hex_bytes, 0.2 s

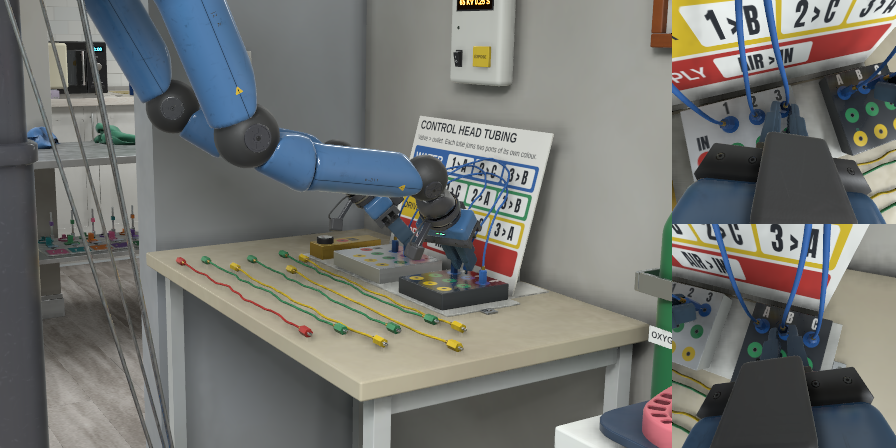R 233 396 1665, 39 75 54, 82 0 -58, 14. L 151 397 1813, 67 74 6, 9 0 -100, 14. Base. Camera 466, 0 20 98, 100 -1 0

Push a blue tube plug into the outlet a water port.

800800800800800800FFF800800800800800800FFB800800800
